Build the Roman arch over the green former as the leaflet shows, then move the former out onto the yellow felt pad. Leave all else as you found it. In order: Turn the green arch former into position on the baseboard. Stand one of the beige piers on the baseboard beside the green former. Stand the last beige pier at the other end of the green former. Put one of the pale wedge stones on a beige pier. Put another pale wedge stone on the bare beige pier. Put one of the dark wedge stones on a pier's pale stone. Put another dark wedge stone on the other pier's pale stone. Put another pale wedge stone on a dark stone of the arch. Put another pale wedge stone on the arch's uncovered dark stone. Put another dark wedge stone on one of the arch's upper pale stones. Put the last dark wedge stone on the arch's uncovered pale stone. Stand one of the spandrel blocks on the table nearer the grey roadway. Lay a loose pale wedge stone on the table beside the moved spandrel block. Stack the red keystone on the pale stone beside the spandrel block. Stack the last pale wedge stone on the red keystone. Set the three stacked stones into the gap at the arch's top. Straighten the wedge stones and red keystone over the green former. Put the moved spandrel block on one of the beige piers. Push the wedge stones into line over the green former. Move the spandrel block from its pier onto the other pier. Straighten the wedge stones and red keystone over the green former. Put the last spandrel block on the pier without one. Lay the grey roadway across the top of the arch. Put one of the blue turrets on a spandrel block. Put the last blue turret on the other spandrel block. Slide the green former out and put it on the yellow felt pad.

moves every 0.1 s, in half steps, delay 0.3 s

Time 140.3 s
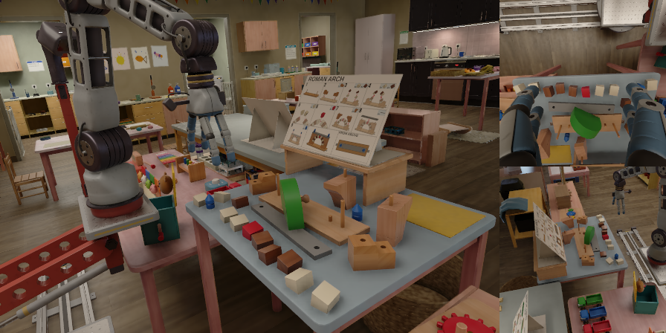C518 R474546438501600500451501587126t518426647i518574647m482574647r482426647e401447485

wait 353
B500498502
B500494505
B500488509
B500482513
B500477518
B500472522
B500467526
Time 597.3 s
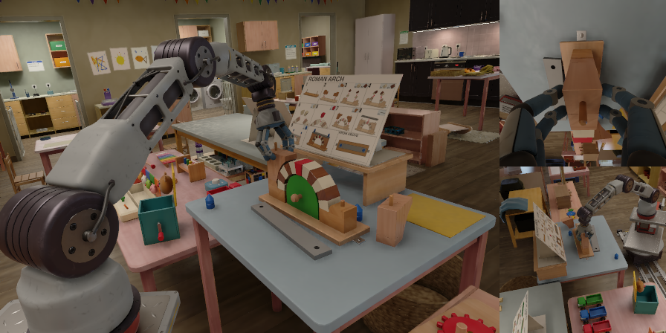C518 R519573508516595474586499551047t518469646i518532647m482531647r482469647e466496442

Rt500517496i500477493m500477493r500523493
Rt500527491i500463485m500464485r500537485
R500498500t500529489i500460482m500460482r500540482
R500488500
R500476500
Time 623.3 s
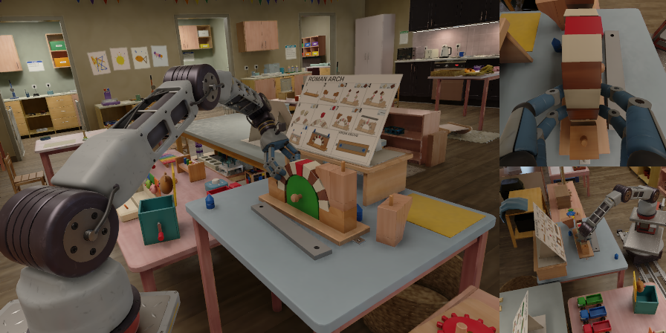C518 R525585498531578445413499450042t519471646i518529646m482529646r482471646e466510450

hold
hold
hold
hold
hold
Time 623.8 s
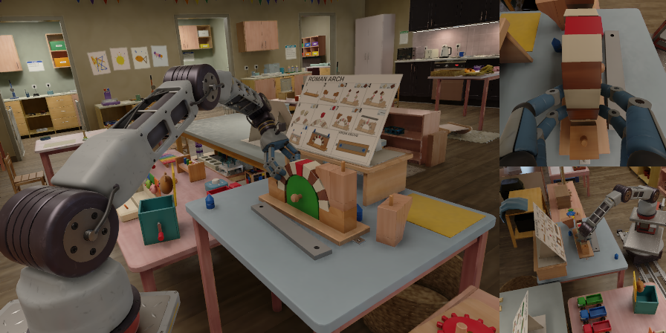C518 R525585498531578445413499450042t519471646i518529646m482529646r482471646e466510450

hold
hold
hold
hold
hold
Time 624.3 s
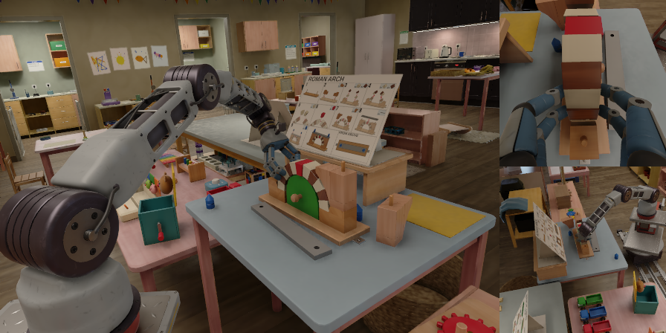C518 R525585498531578445413499450042t519471646i518529646m482529646r482471646e466510450

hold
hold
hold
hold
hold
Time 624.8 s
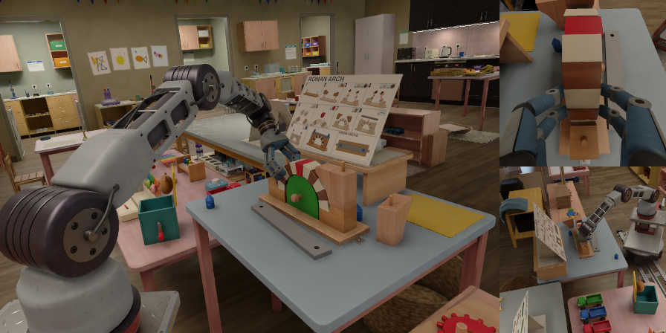C518 R525585498531578445413499450042t519471646i518529646m482529646r482471646e466510450

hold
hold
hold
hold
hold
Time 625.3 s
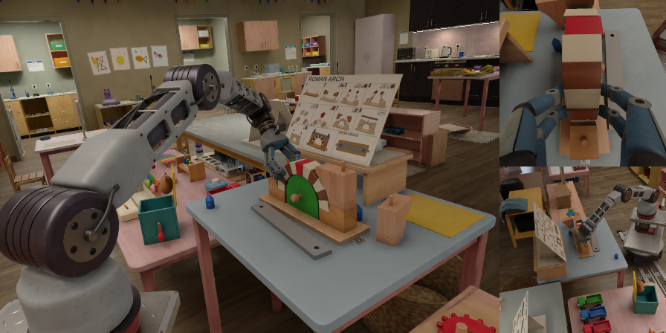C518 R525585498531578445413499450042t519471646i518529646m482529646r482471646e466510450

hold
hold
Rt500509498i500487497m500487497r500513497
Rt500501500i500499500m500499500r500501500
Rt500499500i500501500m500501500r500499500
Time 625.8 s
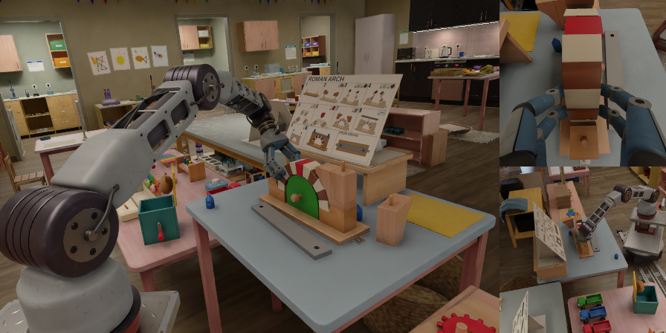C518 R525585498531578445413499450042t519471646i518529646m482529646r482471646e466510450

hold
Rt500499500r500499500
Ri500501500m500501500
Rt500496500i500504500m500504500r500496500
R502496501t500491500i500509500m500509500r500492500
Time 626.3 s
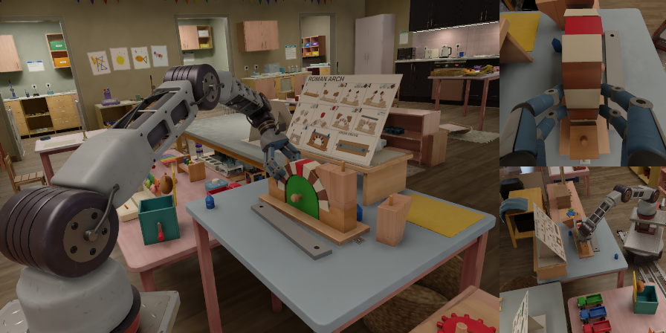C518 R525584498531578445413499450046t519469647i518531647m482531646r482469646e466510450

R502480501t500489500i500511500m500511500r500489500
R501460496501498498500t500489500i500511500m500511500r500489500
R506438487497498497500t500490500i500511500m500511500r500489500
R511424476493500496500t500492500i500509500m500509500r500491500
R520424460492502493500
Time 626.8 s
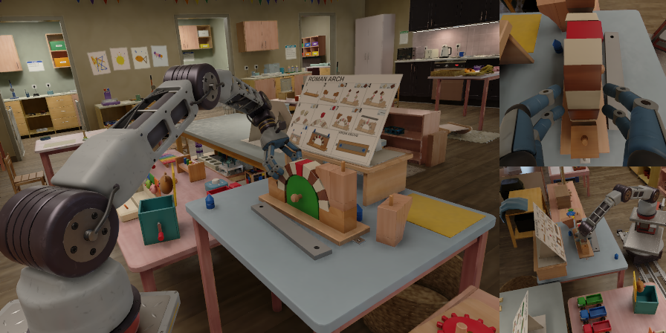C518 R525579497532578446414500449072t519456647i518543647m482543647r482457646e466508449

R528428444492500493500
R534444437494500494500
R534454437493500496500
R528466444493500496500
R523476453495500496500
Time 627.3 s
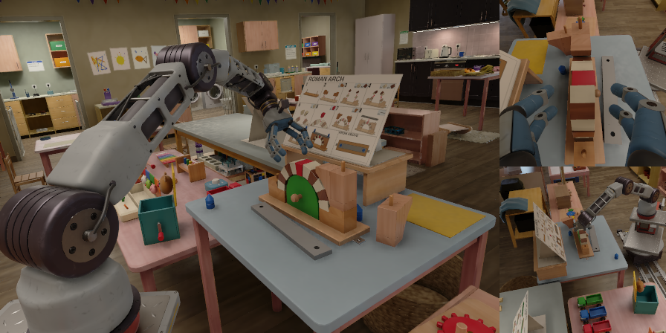C518 R532562485536572441414501450085t519450647i518550647m482550647r482450647e466496442

R515496471497500497500
R508508486
R504512495
R501506496
hold
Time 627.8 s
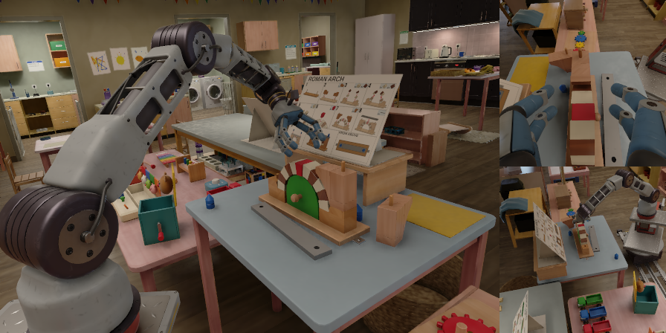C518 R536559476537569438414501449085t519450647i518550647m482550647r482450646e467490436

hold
hold
hold
hold
hold
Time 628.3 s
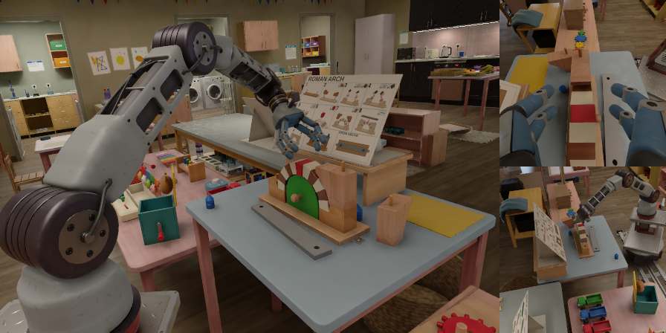C518 R536559476537569438414501449085t519450647i518550647m482550647r482450646e467490436

hold
hold
hold
hold
hold
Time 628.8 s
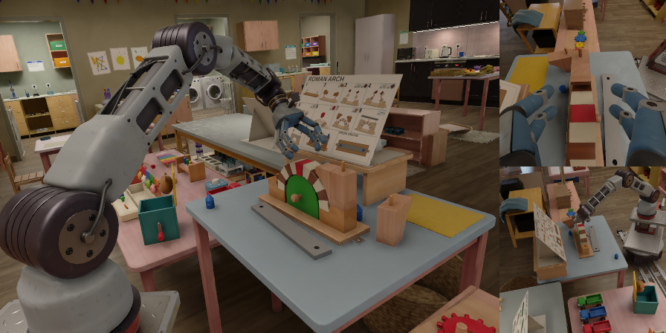C518 R536559476537569438414501449085t519450647i518550647m482550647r482450646e467490436

R499514502498502499500t500503500i500499500m500499500r500501500
R499526502t500507500i500496500m500495500r500505500
R499536502t500510500i500492500m500492500r500508500
R500534500t500510500i500490500m500490500r500511500
R500532500i500489500m500489500r500511500
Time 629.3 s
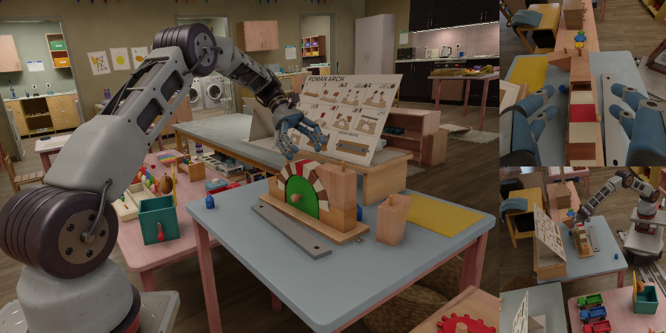C518 R536562476537569437413501450081t519453647i518549647m482549647r482451646e468491437

R500524500t500505500i500489500m500488500r500511500
R500516500t500507500i500488500m500488500r500511500
R500510500t500509500i500494500m500495500r500505500
R500504500t500505500i500495500m500495500r500505500
Rt500505500i500496500m500499500r500501500
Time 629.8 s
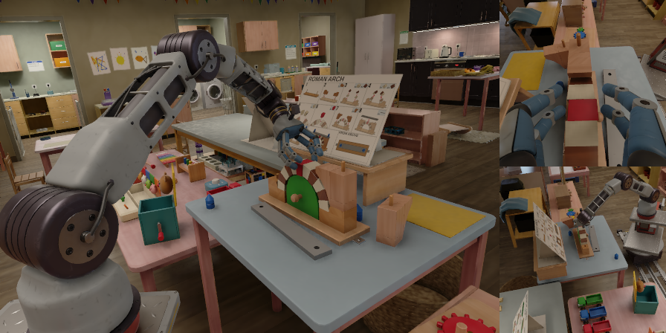C518 R536569476537569437413501450053t519465647i518534647m482533647r482467647e468494439

Rt500503499i500493499m500493499r500506499
Rt500508497i500486496m500485496r500515496
Rt500513496i500480493m500477493r500523493
Rt500509497i500486495m500480494r500521494
R502498501t500494502i500510503m500498500r500502500
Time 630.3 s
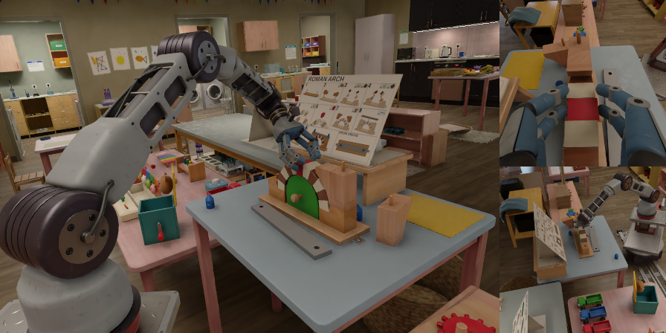C518 R536570476537569437413501450033t519474646i518523646m482530646r482470646e469494439

R503498503501498502500r500502501
R503498503t500492503m500497500r500503500
R504498501m500495500r500504500
Rr500505500
R502500501499500502500m500494499r500506499
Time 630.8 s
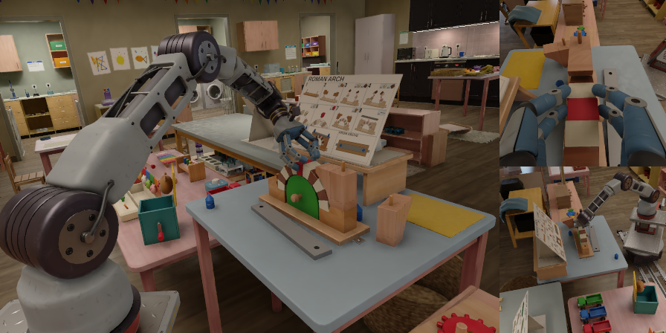C518 R537569477537570438414500449036t519473646i518525646m482531647r482470647e469494439

Rm500493499
Rr500507499
R500498500m500492499r500507499
hold
Rm500491499r500508498
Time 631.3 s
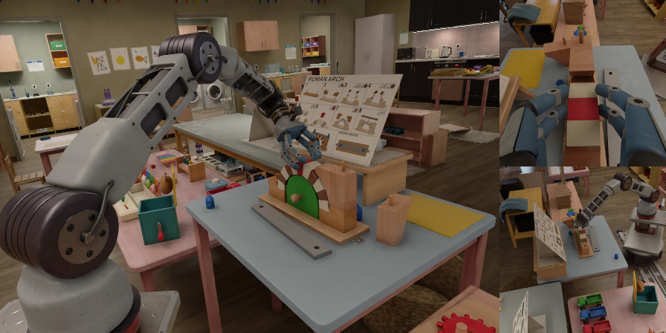C518 R537569477536570438414499449038t519473647i518526646m482530647r482470647e469494439

hold
Rm500490498r500509498
hold
Rr500510498
Rm500489497
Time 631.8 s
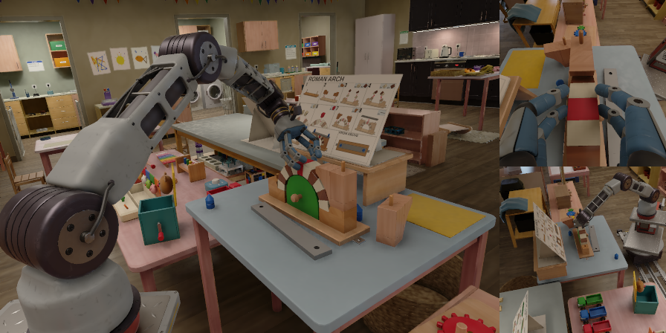C518 R537569477536570438414500449038t519473647i518526646m482530648r482470647e469494439

Rr500511497
Rm500488497
Rr500512497
hold
Rm500487497
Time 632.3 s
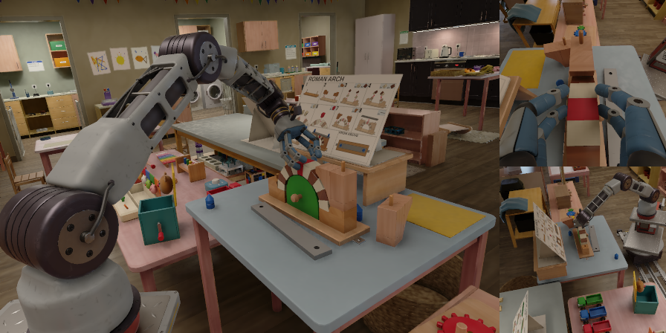C518 R537569477536570438414500449038t519473647i518526646m482529647r482470647e469494439

Rr500513497
Rm500486496
Rr500514496
hold
Rm500486496r500515496
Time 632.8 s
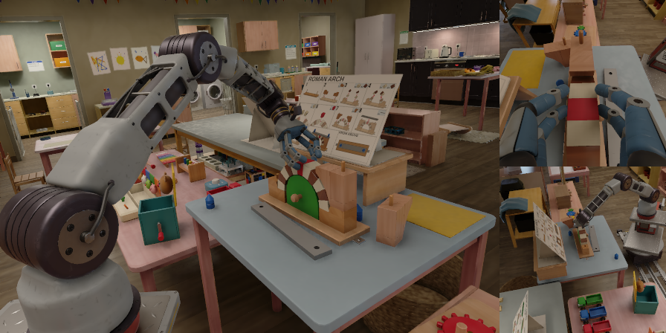C518 R537569477536570438414500449038t519473647i518526646m482529647r482470647e469494439

Rm500485496
Rr500515496
Rr500516496
Rm500484496
hold
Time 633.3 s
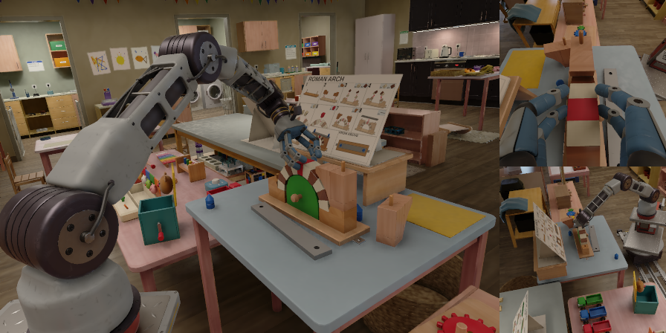C518 R537569477536570438414500449038t519473647i518526646m482529647r482471647e469494439

Rm500483495r500517495
hold
Rr500518495
Rm500482495
hold
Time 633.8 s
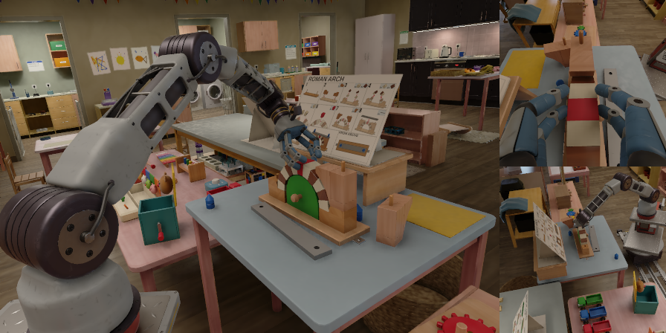C518 R537569477536570438414500449038t519473647i518526646m482529647r482471647e469494439

Rr500519495
hold
Rm500481495
Rr500520495
hold
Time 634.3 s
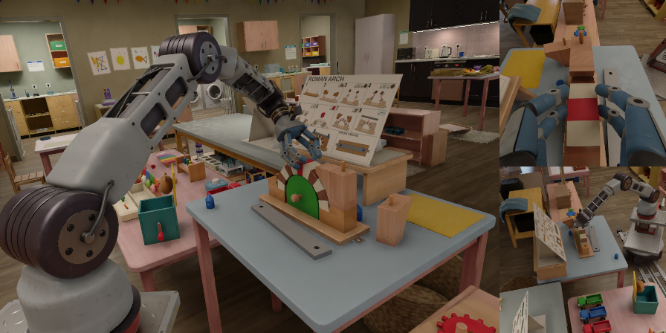C518 R537569477536570438414500449038t519473647i518526646m482529647r482471647e469494439

Rm500480495
Rm500480494r500521494
hold
Rm500479494
Rr500522494
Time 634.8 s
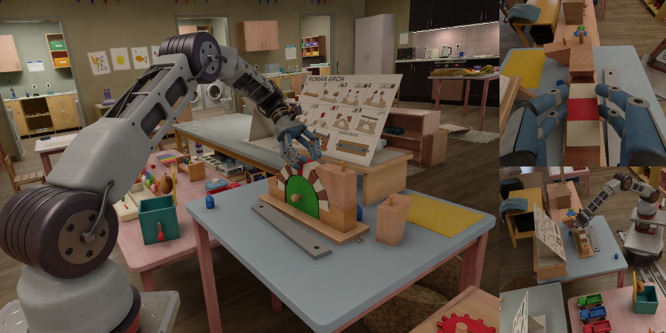C518 R537569477536570438414500449038t519473647i518526646m482529647r482471647e469494439

hold
Rm500478494
Rr500523494
hold
Rm500477493r500523493
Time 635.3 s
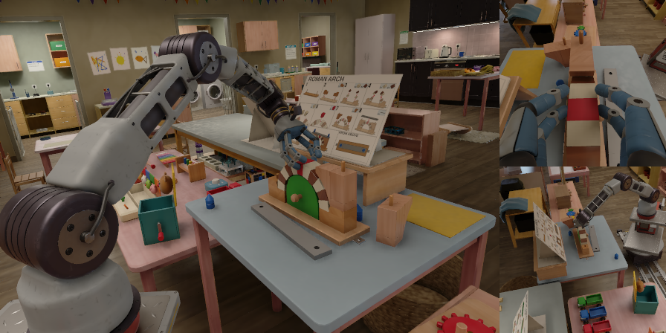C518 R537569477536570438414500449038t519473647i518526646m482529647r482471647e469494439

hold
Rr500524493
Rm500476493
hold
Rr500524492
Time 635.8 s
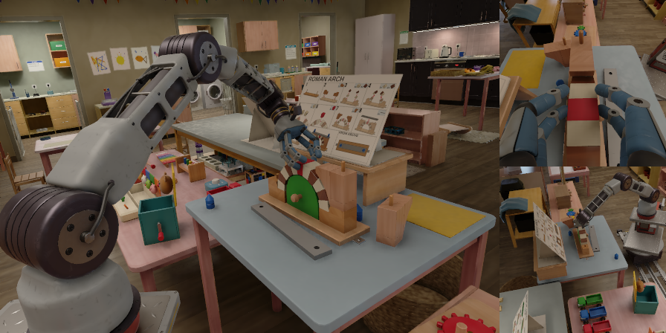C518 R537569477536570438414500449038t519473647i518526646m482529647r482471647e469494439

Rm500475492
Rr500525492
hold
Rm500474492
hold
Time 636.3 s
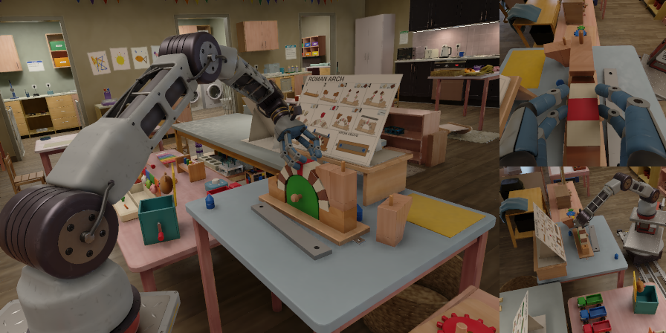C518 R537569477536570438414500449038t519473647i518526646m482529647r482471647e469494439

hold
Rm500473491r500526491
hold
hold
hold
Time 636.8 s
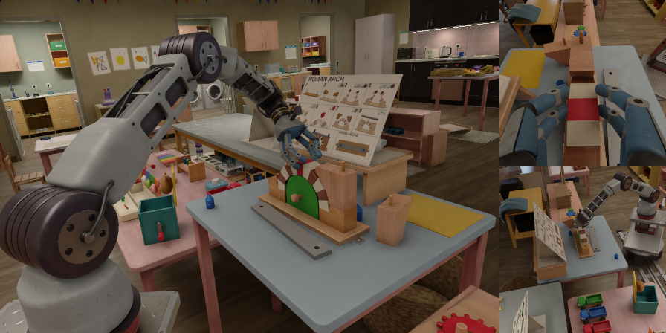C518 R537569477536570438414500449038t519473647i518526646m482529647r482471647e469494439

Rm500472491r500527491
hold
Rr500527490
Rm500471490
Rr500528490
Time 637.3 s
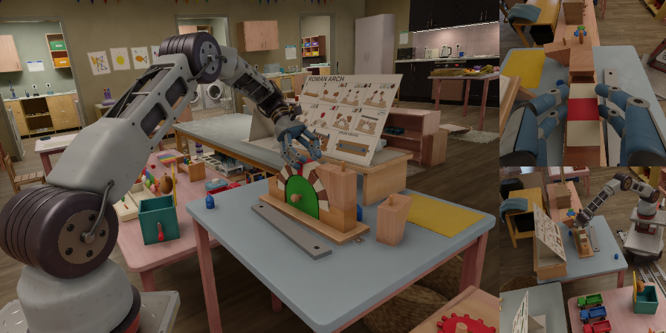C518 R537569477536570438414500449038t519473647i518526646m482529647r482471647e469494439

hold
hold
Rm500470490
hold
hold
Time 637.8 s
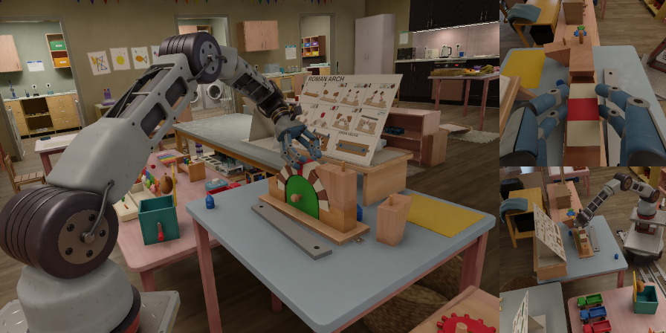C518 R537569477536570438414500449038t519473647i518526646m482529647r482471647e469494439

Rr500529489
Rm500469489
hold
hold
hold
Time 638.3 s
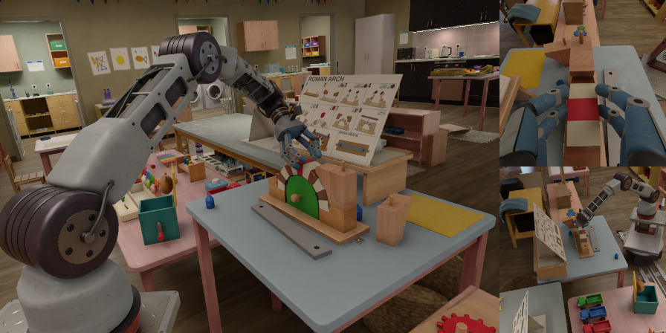C518 R537569477536570438414500449038t519473647i518526646m482529647r482471647e469494439

Rm500468489r500530489
hold
Rm500468488
Rr500530488
Rm500467488
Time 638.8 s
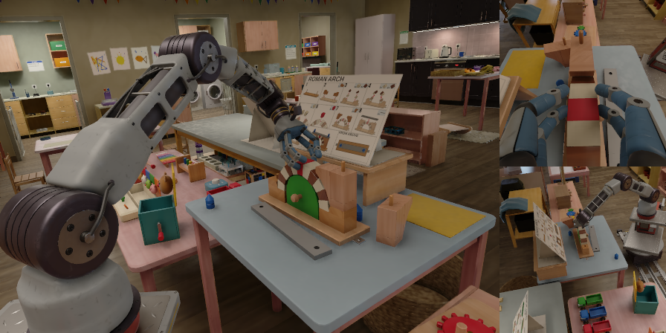C518 R537569477536570438414500449038t519473647i518526646m482529647r482471647e469494439

Rr500531488
hold
hold
Rm500466487
hold
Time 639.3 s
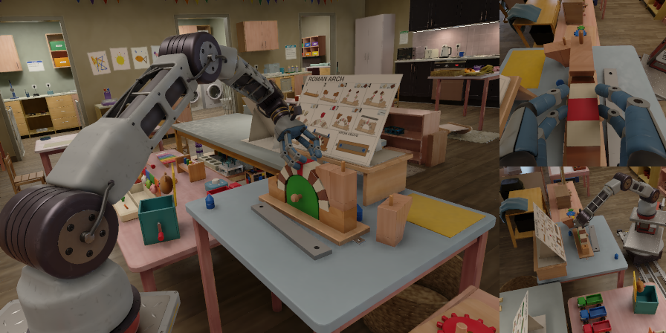C518 R537569477536570438414500449038t519473647i518526646m482529647r482472647e469494439

hold
Rr500532487
hold
hold
Rt500498500i500503500m500467487r500530488
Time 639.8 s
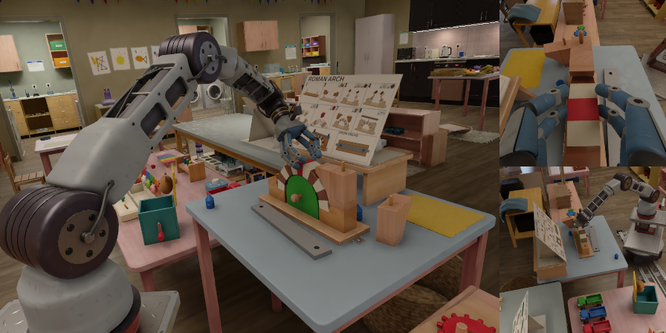C518 R537569477536570438414500449038t519473647i518526646m482529647r482472647e469494439

Rt500494500i500506500m500470488r500527489
Rt500491500i500509500m500475490r500523491
Rt500490500i500511500m500480492r500518492
Rt500491500i500510500m500484494r500515494
Rm500487495r500513495
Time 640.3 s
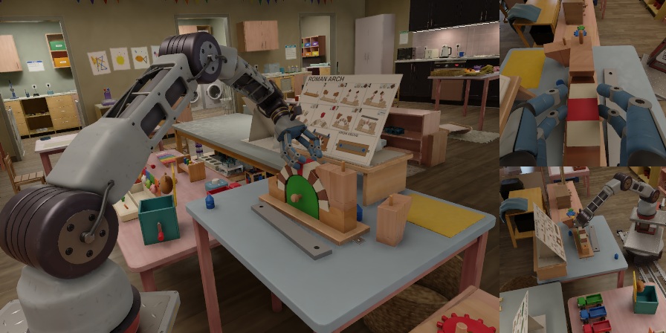C518 R537569477536570438414500449048t519467647i518532646m482528646r482471646e469494439

Rm500489496r500511497
Rm500491497r500509498
Rm500494498r500507498
Rm500496499r500505499
Rm500498500r500502500
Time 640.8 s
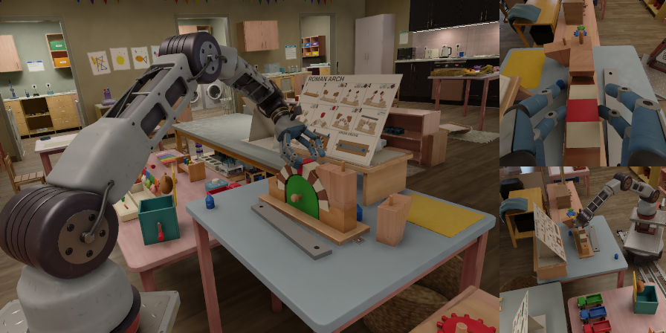C518 R537569477536570438414500449067t519459647i518541646m482529645r482470645e469494439

Rm500500501r500500501
Rm500502501r500498501
Rm500504501r500497501
Rm500506501r500495501
Rm500509501r500492501
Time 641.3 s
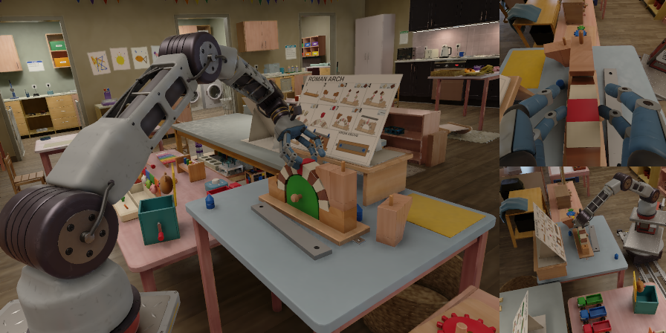C518 R537569477536570438414500449067t519459647i518541646m482531646r482468645e469494439

Rr500493500
Rm500505500r500495500
Rr500497500
hold
R499498504m500501500
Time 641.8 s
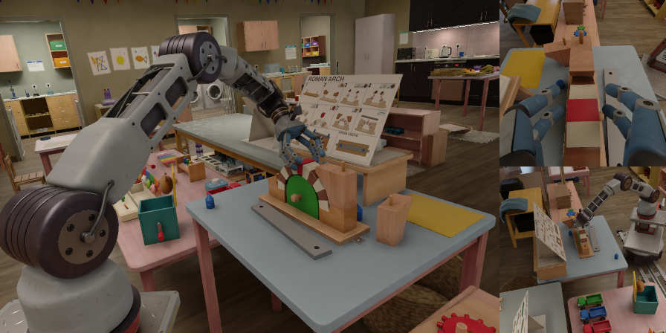C518 R537569477536570438414500449067t519459647i518541646m482540647r482460646e469494439

R495490511500496500500
R489482515500490500500
R487478517496478499500
R489480515494468500500
R490482514492462500500
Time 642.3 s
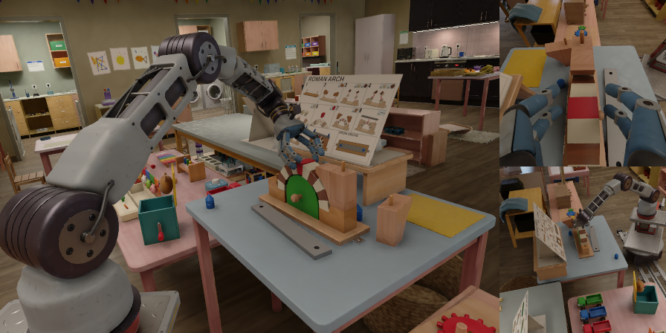C518 R536566479539570440416500445067t519459647i518541646m482541647r482459647e468493439

R491480510492460500500
R491480510492460500500
R491476508492460500500
R494476506489462501500
R495474503489462501500
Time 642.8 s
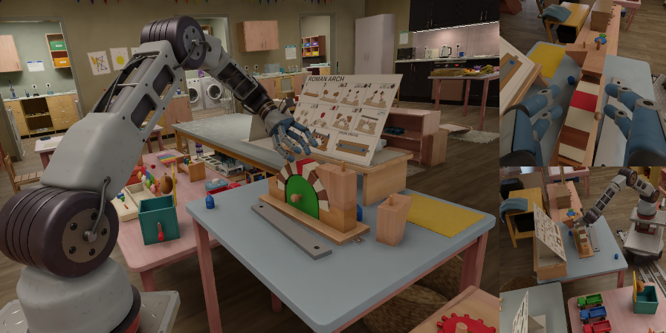C518 R534562482556566450437495423067t519458647i518541646m482541647r482459647e460484435

R498476499487460500500
R502474494487460500500
R510478488487462500500
R514480481485464500500
R517486480484464499500
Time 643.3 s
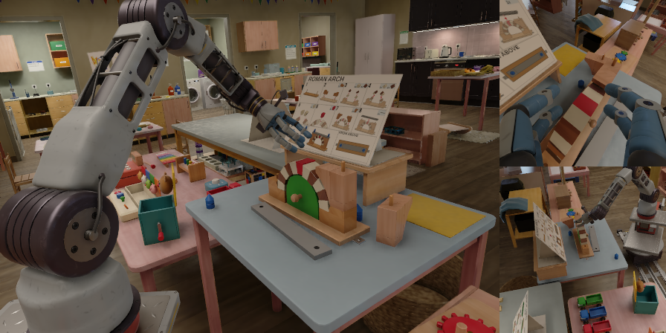C518 R534556483571561466467486407067t519458647i518541646m482541647r482459647e454474428

R518490481483462501500
R522490477483462501500
R522490475483464501500
R520492477481464501500
R520492477481464501500
